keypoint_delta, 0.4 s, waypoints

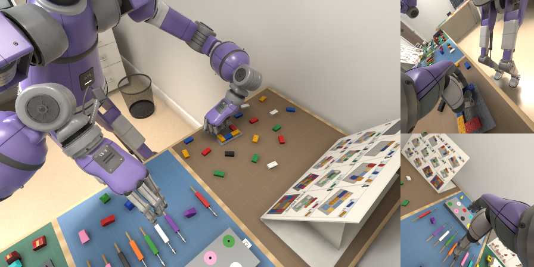R -140 430 231, 0 100 0, 85 0 -52, 96, tips 15 -12 123, 21 106 124, 4 106 125, -13 107 122. L 33 638 577, 0 100 0, 86 0 52, 4, tips 18 -32 107, 18 -59 109, 7 -45 62, -10 -42 56. Base. Camera 655, -3 75 67, 100 4 0

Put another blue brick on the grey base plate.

R500500500 L499507502502500489510500494t500493496i502510494m500500500r500500500 B500500500
